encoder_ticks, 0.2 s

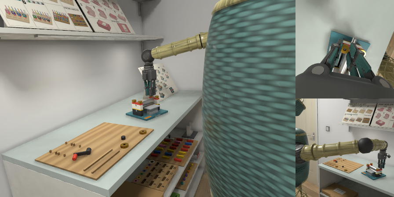R joints 109 43 63 82 -75 -78 118, 869 -318 122, 0 0 -100, -99 -11 0, 22. Torso joints 621. Base. Camera -102 480 395, 76 -60 -24, -63 -77 -7
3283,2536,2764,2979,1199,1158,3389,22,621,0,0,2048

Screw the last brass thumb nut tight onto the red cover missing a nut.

3297,2529,2739,2978,1214,1169,3687,0,621,0,0,2048
